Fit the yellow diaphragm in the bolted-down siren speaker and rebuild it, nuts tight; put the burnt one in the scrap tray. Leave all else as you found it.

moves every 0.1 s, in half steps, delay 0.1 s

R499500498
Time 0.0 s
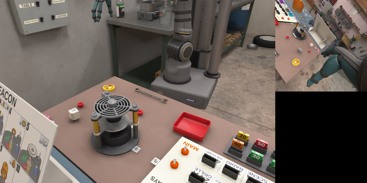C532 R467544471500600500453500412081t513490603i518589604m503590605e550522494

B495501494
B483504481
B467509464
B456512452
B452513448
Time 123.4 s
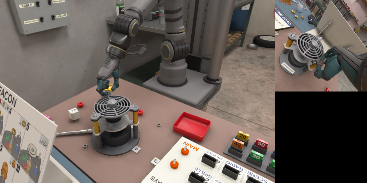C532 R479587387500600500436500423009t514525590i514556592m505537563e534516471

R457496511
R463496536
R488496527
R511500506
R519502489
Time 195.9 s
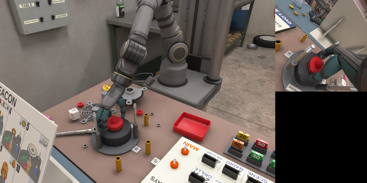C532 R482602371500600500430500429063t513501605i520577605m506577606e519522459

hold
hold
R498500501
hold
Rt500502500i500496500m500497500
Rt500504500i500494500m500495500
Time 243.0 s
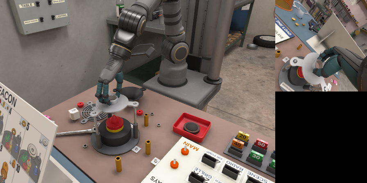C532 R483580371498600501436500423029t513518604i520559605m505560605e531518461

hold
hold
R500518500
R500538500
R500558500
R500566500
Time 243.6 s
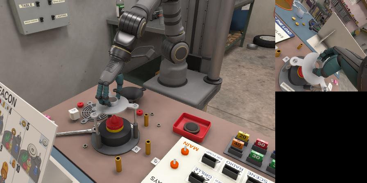C532 R482583371498600501436500423029t513518604i520559605m505559605e531518461

R500564500
R498560501
R500548500
R500536500
hold
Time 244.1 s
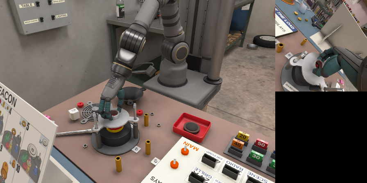C532 R483595371498600501436500423029t513518604i520559605m505559605e528519459

R500510500
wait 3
Rt501511498i499496499m500494498
Rt501500500i500500501m500499500
Rt500499500i500501500m500501500
Rt500499500i500502500m500502500
Rt500498500m500502500
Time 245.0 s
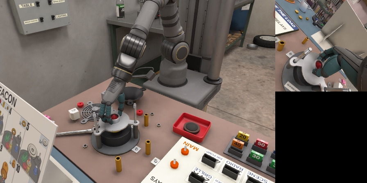C532 R483598371498600501436500423032t513516605i520560605m505561605e527520458

R498500501t500498500i500503500m500503500
Rt500493500i500507500m500507500
Rt500495500i500507500
hold
hold
hold
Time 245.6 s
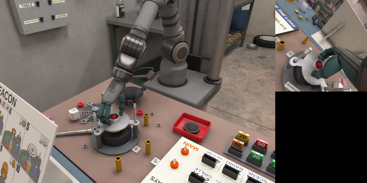C532 R483598371498600501436500423045t513510605i520567605m505568605e527520458

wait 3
R498482501t500503500i500499500
R497460499t500508500i499497500m500497500
R500430496t500503500i500498500m500498500
R502412486t500505500i500497500m500497500
R504412465t500499500i500499500
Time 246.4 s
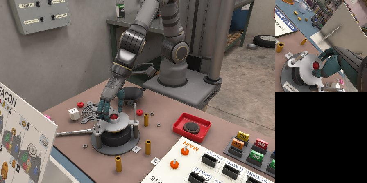C532 R482593371498600501436500423039t513515605i520566605m505567605e528519459

R509426441499500498500
R513468416
R516510397
R516548388499500498500
R516570388
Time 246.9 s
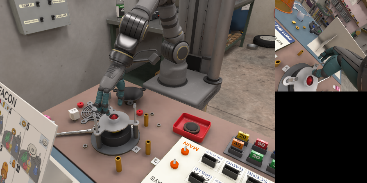C532 R485582359499600501436500423039t513514605i520565605m505565605e524522454

R514582399e459562413
R512588418497500499500
R509578446
R505562472
R501540488
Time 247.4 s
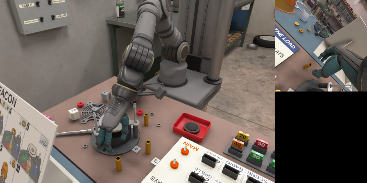C532 R487596341500600501436501423039t513514605i520565605m505565605e516533438

hold
R498510501
hold
hold
hold
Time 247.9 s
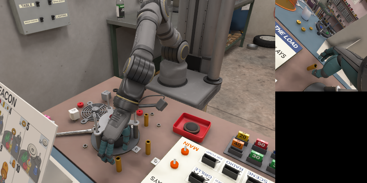C532 R488602339500600500436500423039t513514605i520565605m505565605e516534436

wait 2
R498510501t500503500i500498500m500497500
R498524501t500505500i500495500m500495500
R498532501m500495500
R501534502t500504500i500495500m500496500
R501524502t500504499i500498500
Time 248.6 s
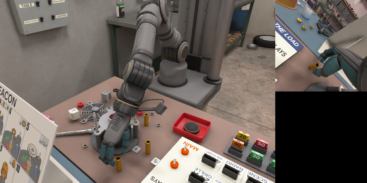C532 R488605339500600500436500423030t513518605i520561605m505561605e516535435

Rt500501500
Rt500506499i500497500m500497499
Rt499499500i500501500m500499500
R498500501i500499500
Ri500501500
Rt500501500i500497500m500498500
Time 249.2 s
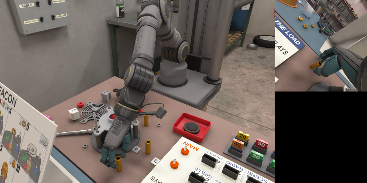C532 R488608339500600500436500423026t513520604i520559605m505558605e516535434

Rt500504500i500496500m500495500
Ri500495500
Rt500504500i500495500m500495500
Rt500503500i500495500m500495500
Rt500503500i500495500m500495500
Rt500503500i500495500m500495500
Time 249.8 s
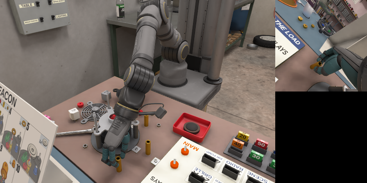C532 R488608339500600500436500423015t513525604i520552605m505552605e516535434

Rt500503500i500495500m500495500
Rt500499500i500495500m500495500
Rt500502499i500499499m500499499
Rt500507498i499498499m500499498
Rt501513496i499498498m500498497
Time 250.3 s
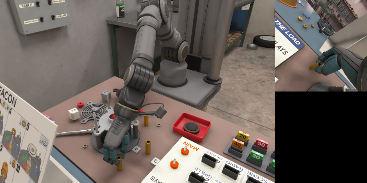C532 R488608339500600500436500423010t513524605i520547606m505546606e516535434

Rt501512497i499496499m500497498
Ri499495498m500495498
Rt500508498
hold
hold
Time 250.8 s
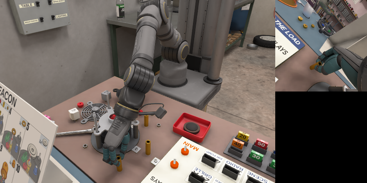C532 R488608339500600500436500423007t513528604i520548605m506548605e516535434

R498482501
R498464501
R496438502
R494418507
R487398515
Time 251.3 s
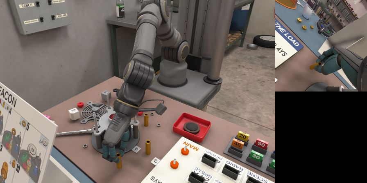C532 R488604339500600500436500423008t513528604i520548605m506548605e516535435

R477388528
R466384541
R455388553
R447394563
R443400569
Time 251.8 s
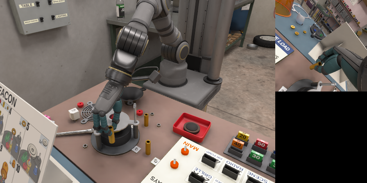C532 R483583344500600500436500423008t513528604i520548605m506548605e517529442

R445414568
R450432559
R463462545e495490528
R475490528
R487504515
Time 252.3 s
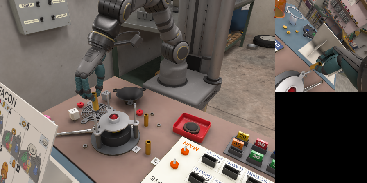C532 R473567356500600500436500423008t513528604i520548605m506548605e517525451

hold
R497504503
hold
hold
R498500501
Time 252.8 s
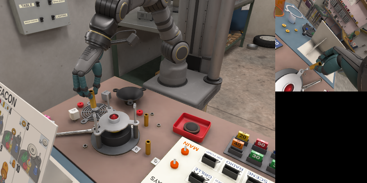C532 R472568358500600500436500423008t513528604i520548605m506548605e517525452

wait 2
R497508499
R499516498501502502500t501510497i499496499
R499524498
R500526500
R500524500
R498522501
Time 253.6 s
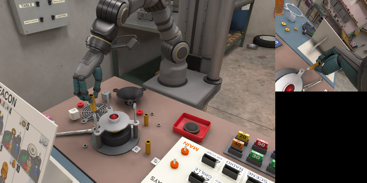C532 R471571358499600500436500423008t513528604i520548605m506548605e517525452

R498516501
hold
hold
hold
hold
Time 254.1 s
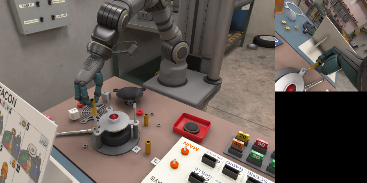C532 R471574358499600500436500424008t513528604i520548605m506548605e517525452

R500518500
R500536500
R500554500
R498560501
R500560500
R499556503
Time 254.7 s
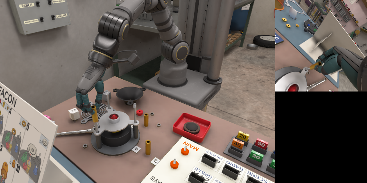C532 R471581358499600500436500424008t513528604i520548605m506548605e516525452

R501544502
R500532500
R498520501
hold
hold
